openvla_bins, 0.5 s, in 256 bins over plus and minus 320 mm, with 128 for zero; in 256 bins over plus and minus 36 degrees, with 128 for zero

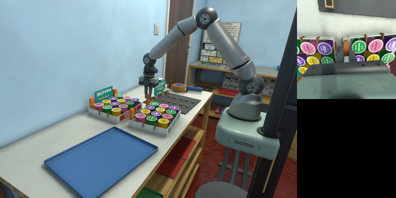R -2 -16 1171, -4 94 35, 92 17 -36, 14. Base. Camera 1262, 4 -93 -35

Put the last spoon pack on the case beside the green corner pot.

128 133 130 128 128 128 0 128 128 128
